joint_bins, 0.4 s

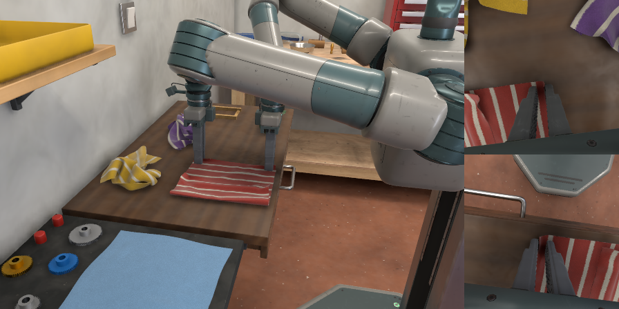R joints 118 23 -127 139 -93 52 -71, 385 -100 823, 0 5 -100, 0 100 5, 13. L joints 103 -2 -113 82 107 -71 78, 592 -98 823, 1 4 -100, -1 -100 -4, 13. Torso joints 594. Base. Camera 297 859 1333, 18 -88 -45, -98 -20 1

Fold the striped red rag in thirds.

127 125 130 126 129 128 129 14 128 130 128 129 128 127 126 15 128 128 128 128
